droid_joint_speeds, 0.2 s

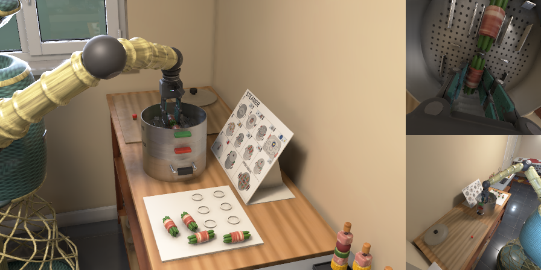R joints 128 19 61 103 -56 -71 -31, 670 61 195, 0 1 -100, -99 -17 0, 35. Torso joints 579. Base. Camera 598 -1535 927, 11 88 -45, 99 -11 3

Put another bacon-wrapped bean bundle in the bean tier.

[0.00, 0.00, 0.00, 0.00, 0.00, 0.00, 0.00, 0.66, 0.000, 0.000, 0.000, 0.00]
